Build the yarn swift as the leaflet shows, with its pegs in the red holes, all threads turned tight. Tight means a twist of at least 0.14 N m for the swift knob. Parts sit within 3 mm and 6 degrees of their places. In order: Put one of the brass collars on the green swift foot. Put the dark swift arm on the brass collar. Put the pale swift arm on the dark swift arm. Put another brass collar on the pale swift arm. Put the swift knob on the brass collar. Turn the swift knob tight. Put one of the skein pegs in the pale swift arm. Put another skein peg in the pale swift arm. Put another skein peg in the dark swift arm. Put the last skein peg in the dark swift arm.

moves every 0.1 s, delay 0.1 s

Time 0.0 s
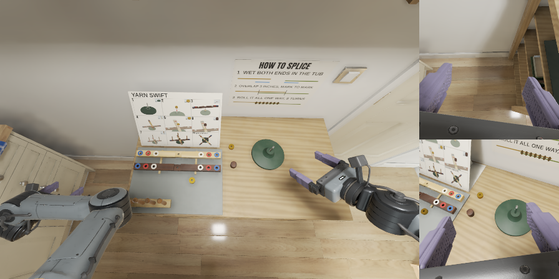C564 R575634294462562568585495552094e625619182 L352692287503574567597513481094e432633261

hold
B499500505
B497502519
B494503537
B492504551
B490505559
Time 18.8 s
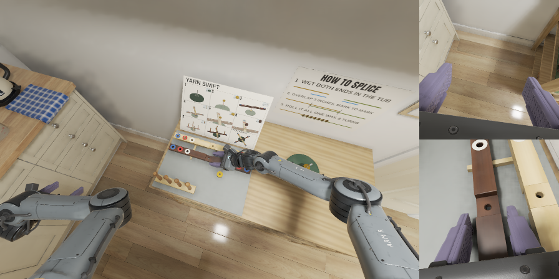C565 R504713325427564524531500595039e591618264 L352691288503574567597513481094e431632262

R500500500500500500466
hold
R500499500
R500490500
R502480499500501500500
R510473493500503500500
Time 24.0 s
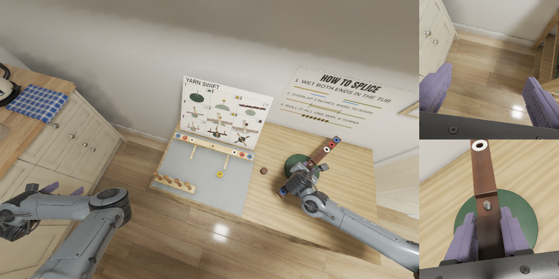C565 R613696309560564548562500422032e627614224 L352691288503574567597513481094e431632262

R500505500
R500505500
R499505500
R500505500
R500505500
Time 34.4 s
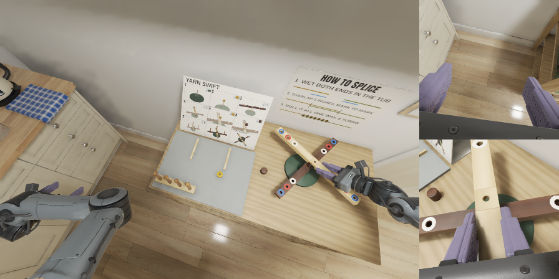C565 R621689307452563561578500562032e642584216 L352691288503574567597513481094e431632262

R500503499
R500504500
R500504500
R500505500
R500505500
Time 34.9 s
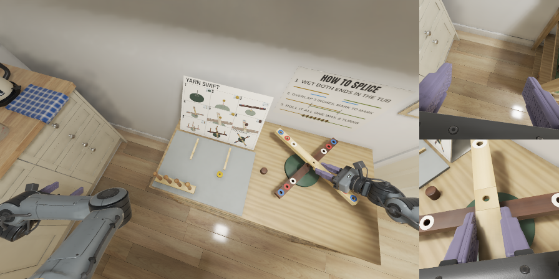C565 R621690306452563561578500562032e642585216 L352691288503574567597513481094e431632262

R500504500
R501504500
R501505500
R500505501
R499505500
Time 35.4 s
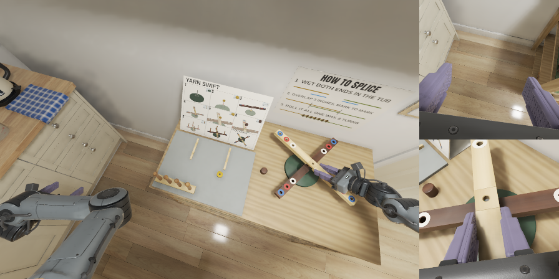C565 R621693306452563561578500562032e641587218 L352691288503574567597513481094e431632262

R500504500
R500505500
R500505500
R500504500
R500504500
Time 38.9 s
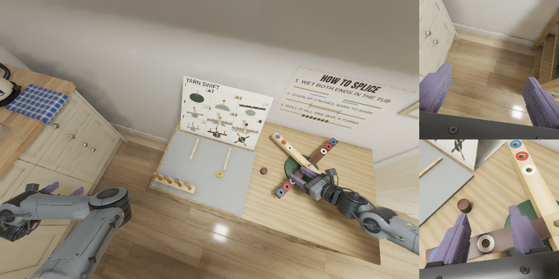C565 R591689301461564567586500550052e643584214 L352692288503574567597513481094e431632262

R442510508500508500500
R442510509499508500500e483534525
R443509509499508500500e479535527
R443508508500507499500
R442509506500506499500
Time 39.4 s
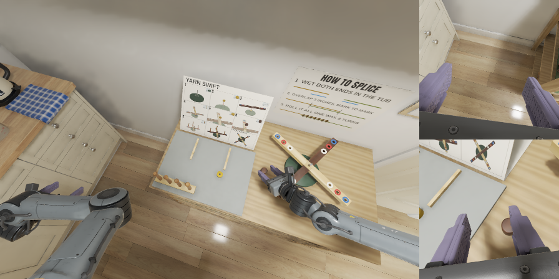C565 R559694306472564571593500536052e634601226 L352691288503574567597513481094e431632262

R442509505500506500500
R442509505499506500500
R443510504499506500500
R446510502500507500500
R451510500500506500500
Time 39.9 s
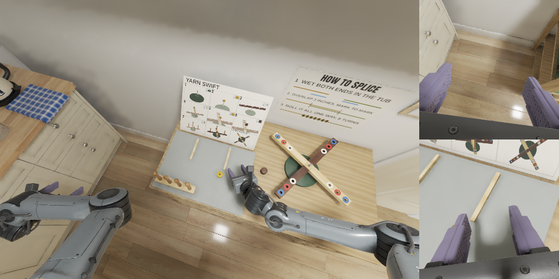C565 R527699309481565573597500525052e614623237 L352691288503574567597513481094e431632262

R463508501500504500500
R476505501500503500500
R489502500
hold
hold
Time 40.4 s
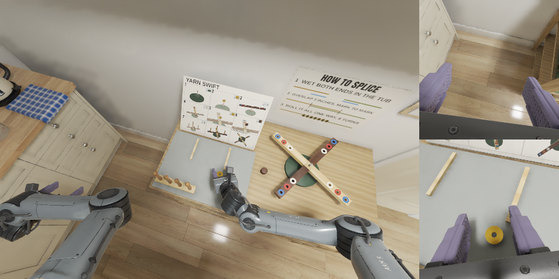C565 R512703309485565574598500519052e597633242 L352691288503574567597513481094e431632262

R500509500
R499519499
R500522499
R500520500
R500518500
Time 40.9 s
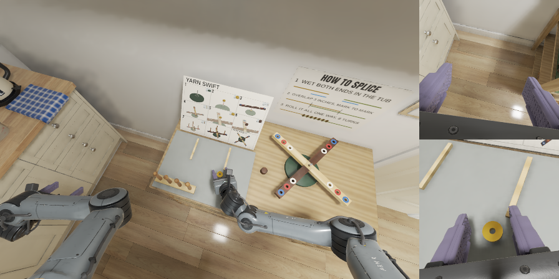C565 R512710309485565574598500519052e595635241 L352691288503574567597513481094e431632262

R500515499
R500509499
hold
hold
hold
R500500500500501499460
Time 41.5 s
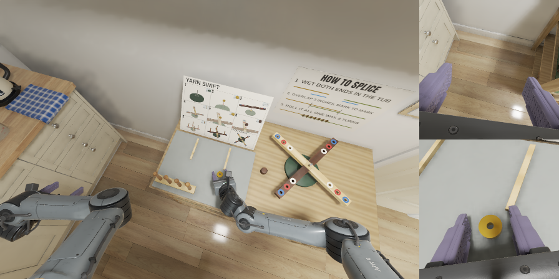C565 R512715309485565574598500519052e592636240 L352691288503574567597513481094e431632262

R500500500500501499460
R500500500500500500460
hold
R500499500500500500460
R500499500500500500471
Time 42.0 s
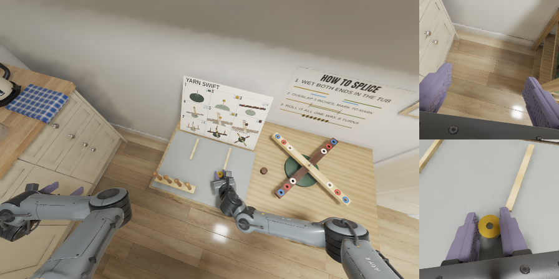C565 R512715309486565574598500519028e591637240 L352691288503574567597513481094e431632262

hold
hold
R500494500
R500484500
R507478501500498500500e518488505
R519478502500495500500
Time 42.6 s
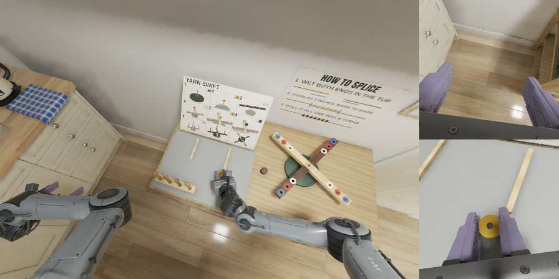C565 R512712309486565574598500519027e593635241 L352691288503574567597513481094e431632262

R535481503500493500500
R547486503500491501500
R554488503500491500500
R555487504500492500500
R555486504500492500500
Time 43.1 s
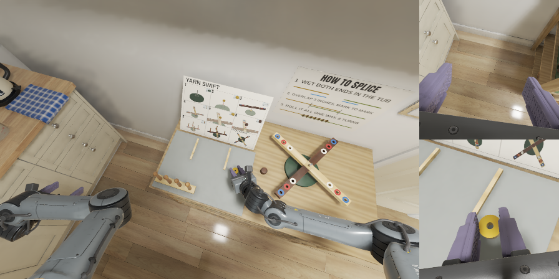C565 R533702310476565572595500532027e615621238 L352691288503574567597513481094e431632261

R555486503500492500500
R555486502499491500500
R555485502500490500500
R555485503500491500500
R555486503500492500500
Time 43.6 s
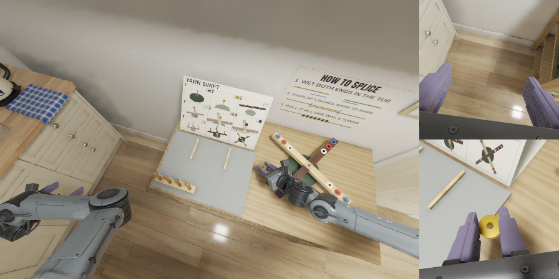C565 R563694311465565567588500547027e634600228 L352691288503574567597513481094e431632262

R555487503500493500500
R556487503500493500500
R556488504500493500500
R556488505500494500500
R551491504500495500500
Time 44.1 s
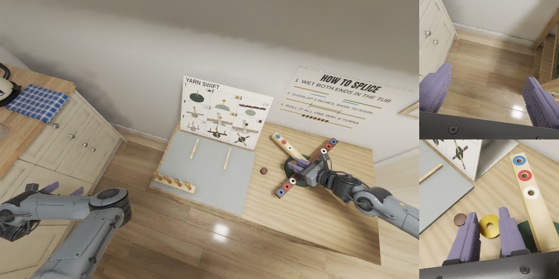C565 R594687312456565561581500559027e641586220 L352691288503574567597513481094e431632262

R546494504500496500500
R534502503500497500500
R517513501
R504515500
R500508500500500500500
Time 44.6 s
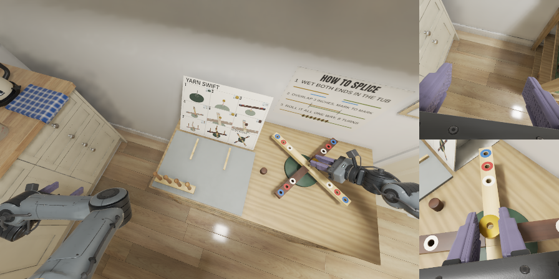C565 R615687314451565558576500564027e641585220 L352691288503574567597513481094e431632262

hold
hold
hold
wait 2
R500501500
R500502500
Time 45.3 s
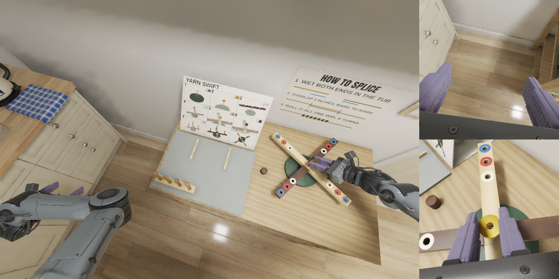C565 R615689314451565558576500564027e641586220 L352691288503574567597513481094e431632262

R500502500
R500502500
R500504500
R500505500e499501505
R500505500
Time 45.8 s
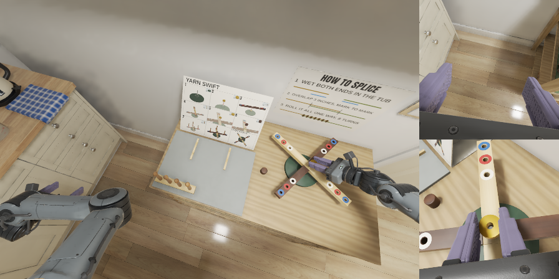C565 R615691314451566558576500564027e641587221 L352691288503574567597513481094e431632262

R500504501
R500505500
R500505500
R500504500
R500504500
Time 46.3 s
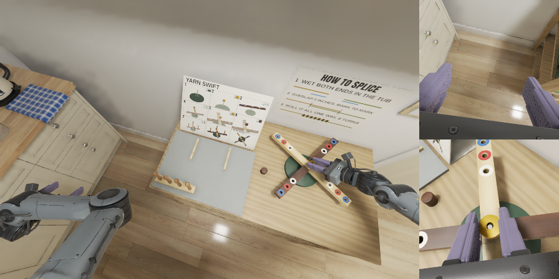C565 R615693314451565558576500564027e640588223 L352691288503574567597513481094e431632261

R500505500
R500505500
R500506500
R500508500
R500500500
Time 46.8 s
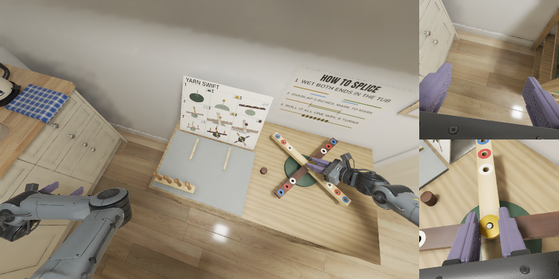C565 R615694314450565558576500565027e639590224 L352691288503574567597513481094e431632261

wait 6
R501500500
hold
R500499500
R500500499
R500503500
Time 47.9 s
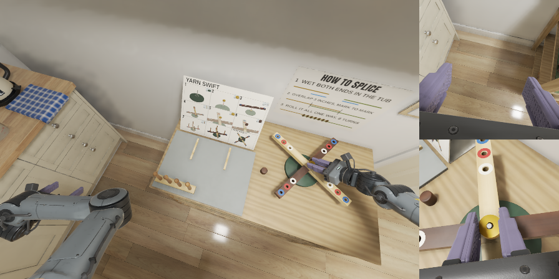C565 R615694314451565558576500564027e640589223 L352691288503574567597513481094e431632261

R500505500
R500505500
R501505500
R500505500
R500504500
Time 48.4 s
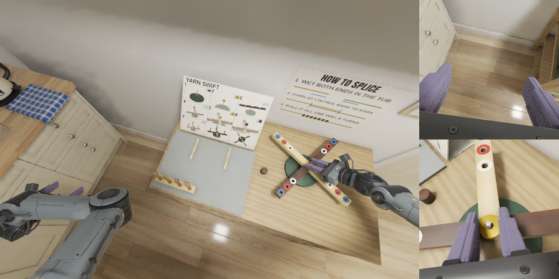C565 R615696314451565558576500564027e639591224 L352691288503574567597513481094e431632261

hold
hold
R500500500
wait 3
R500500500500500500519
hold
hold
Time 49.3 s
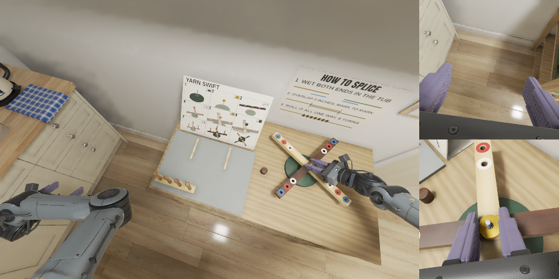C565 R615697314451565558576500564027e639591224 L352691288503574567597513481094e431632261

hold
hold
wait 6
R499501500
hold
hold
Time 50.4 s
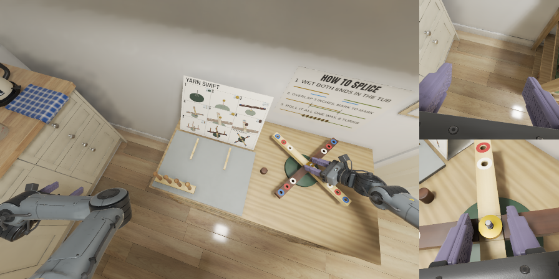C565 R615697314451565558576500564046e639591224 L352691288503574567597513481094e431632261

hold
R506493493
R511486486
R516478480499499499500
R511475478498496498508
R490481482493488493500
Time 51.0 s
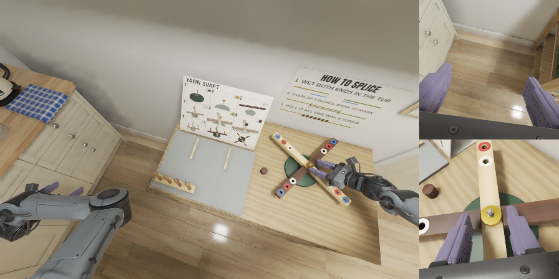C565 R619692308451566557576500565046e642585219 L352691288503574567597513481094e431632261

R466491488488480488500
R452497495487476484500
R450504499488475482500
R449510505490475481500
R448516510491475481500
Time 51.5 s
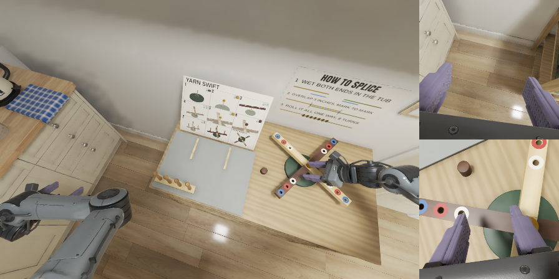C565 R603687302455585527549499587054e641581224 L352691288503574567597513481094e431632261

R449520511493475480500
R452523510495475479500e460515563
R457525509497476479500
R463524510499479481500
R473521508500484486500
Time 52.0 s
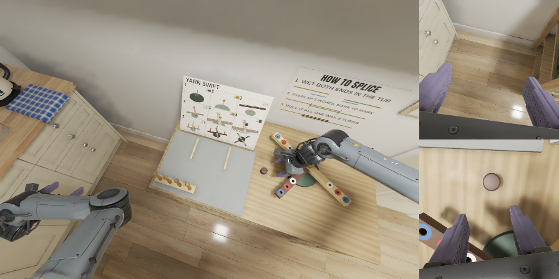C565 R577698308484599501505500600054e623590256 L352691288503574567597513481094e431632261

R483515506501489491500
R492507503501495495500
hold
hold
R501500500500500500500
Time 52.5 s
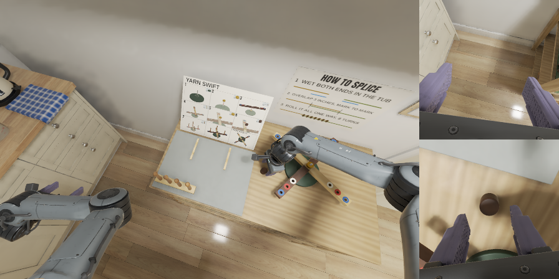C565 R568705311500600500487500599054e611595266 L352691288503574567597513481094e431632261

R500502500
R500511500
R500521500
R500524500
R500522500
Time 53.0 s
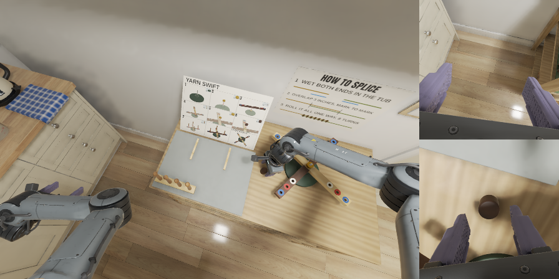C565 R568710311500600500487500599054e609597267 L352691288503574567597513481094e431632261

R500521500
R500518500
R500511500
hold
hold
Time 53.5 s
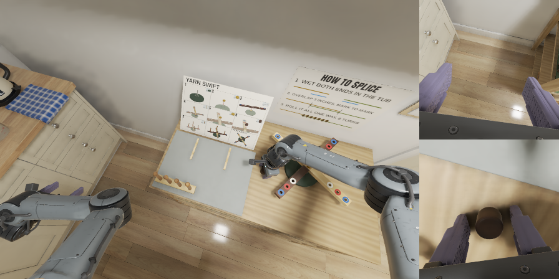C565 R568720311500600500487500599054e604602267 L352691288503574567597513481094e431632261

hold
R500499500500500500460
R500500500500500500460
R500500500500500500460
hold
R500500500500500500460
R500500500500500500463
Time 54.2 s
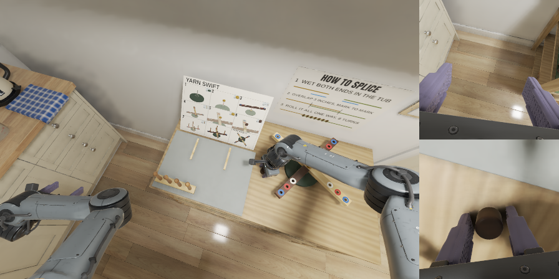C565 R568720311500600500487500599038e604602267 L352691288503574567597513481094e431632261

hold
hold
R500498500
R500489500
R503478501
R513472502
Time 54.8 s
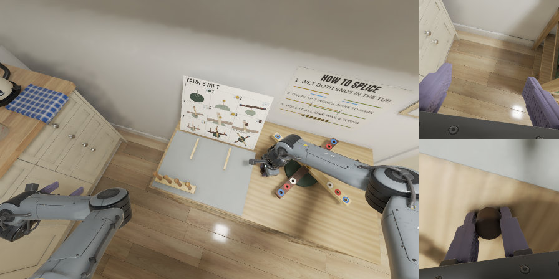C565 R568718310500600500487500599031e606601267 L352691288503574567597513481094e431632261

R525470502500501500500
R538469504500502500500
R547469505499502500500
R549469504499502500500
R548469501500503500500
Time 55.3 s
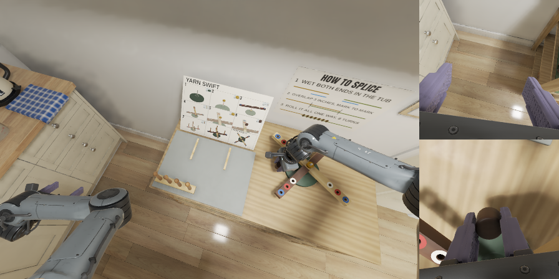C565 R584701312500600500489500599031e618590261 L352691288503574567597513481094e431632261

R550471499500503500500
R551475499500502500500
R546482499500502500500
R537491500
R521504500
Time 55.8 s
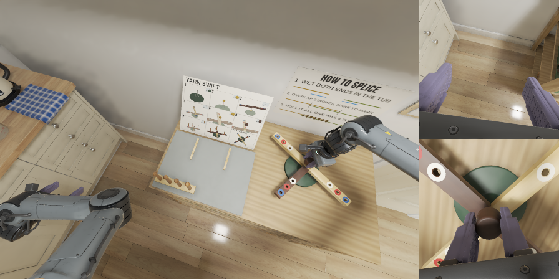C565 R611687312500600500494500600031e630581251 L352691288503574567597513481094e431632261

R507514500
R499512500
hold
hold
hold
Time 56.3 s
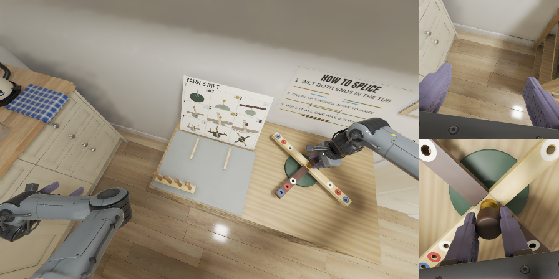C565 R616690312500600500494500600031e630582250 L352691288503574567597513481094e431632261

R500502500
R501504500
R501505500
R500504500
R499504500
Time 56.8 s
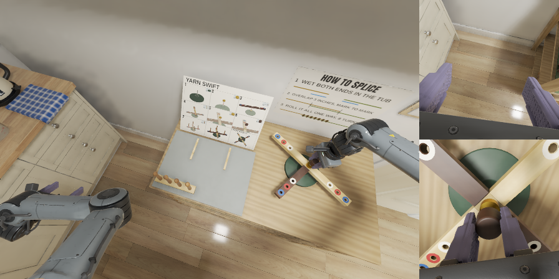C565 R617692312500600500494500600031e629583251 L352691288503574567597513481094e431632261

R500505500
R500505500
R500504500
R500504500
R500505500
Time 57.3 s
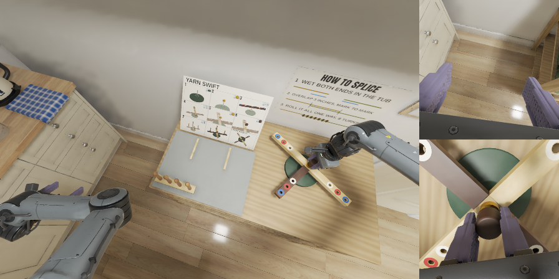C565 R617694312500600500494500600031e629584251 L352691288503574567597513481094e431632261

hold
hold
R500501500500523500500
R500502500500545500500
R500502500500552500500
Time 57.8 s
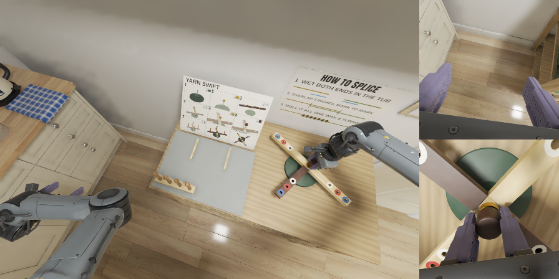C565 R617695312500600500508500600031e628585251 L352691288503574567597513481094e431632261

R500502500500553500500
R500502500500554500500
R500502500500554500500
R500502500500554500500
R500502500500554500500e499505499
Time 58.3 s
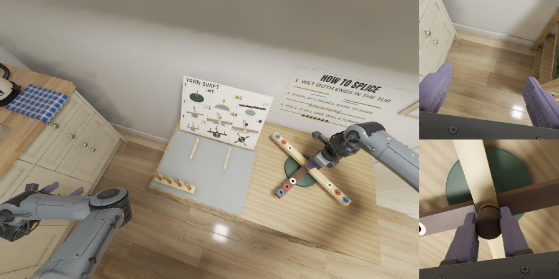C565 R617695312500600500588500547031e629589249 L352691288503574567597513481094e431632261

R500502500500553500500
R500502500500553500500
R500502500500554500500
R500502500500554500500
R500502500500553500500
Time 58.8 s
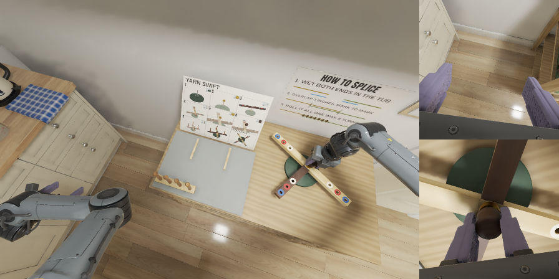C565 R617695312500600500586500450031e628592248 L352691288503574567597513481094e431632262

R500502500500553500500
R500502500500553500500
R501502500500554500500
R501502500500554500500
R501502500500554500500e499505498
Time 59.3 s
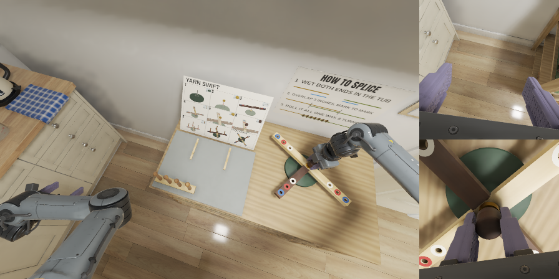C565 R617695312500600500504500400031e628596246 L352691288503574567597513481094e431632262

R500502500500554500500
R500502500500553500500
R500502500500553500500
R500502499500553500500
R500502499500554500500
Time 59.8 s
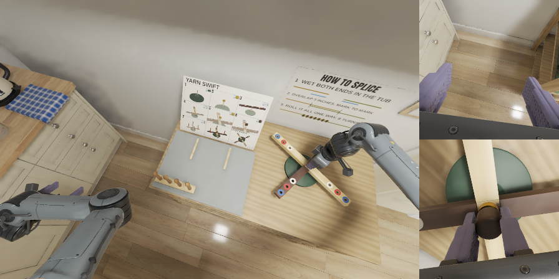C565 R617695312500600500417500444031e627600245 L352691288503574567597513481094e431632261

R500502499500554500500
R500502499500553500500
R500502499500553500500
R500502499500553500500e498505499
R500502499500554500500
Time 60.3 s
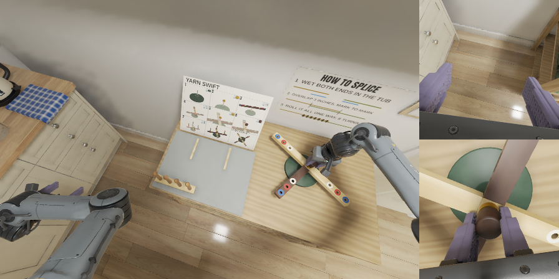C565 R617695312500600500409500540031e625604243 L352691288503574567597513481094e431632261

R500502499500554500500
R500502499500550500500
R500502500500531500500
R500502500500511500500
hold
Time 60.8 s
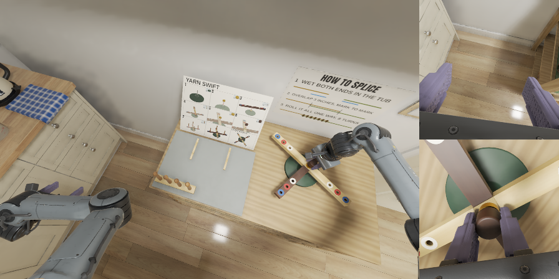C565 R617695312500600500472500596031e624607243 L352691288503574567597513481094e431632261

hold
R500500500
hold
hold
hold
R500500500500500500510
R500500500500500500509
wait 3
